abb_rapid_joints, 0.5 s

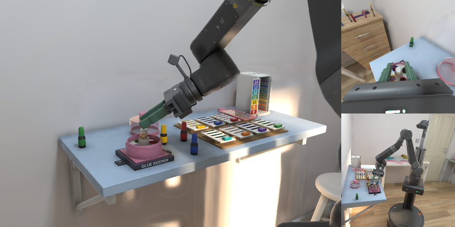R joints 63 35 94 75 50 65, 417 -379 100, 83 0 -56, 0 -100 -1, 36. Torso joints 441. Camera 400 375 333, -6 -96 -27, -100 6 1
MoveAbsJ [63.2,35.4,93.8,74.8,50.1,65.1], vmax, fine, tool0;
g_MoveTo 36.0;
Set_torso [441.3];

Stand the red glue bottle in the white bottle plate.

MoveAbsJ [73.0,37.2,89.2,67.7,58.7,65.4], vmax, fine, tool0;
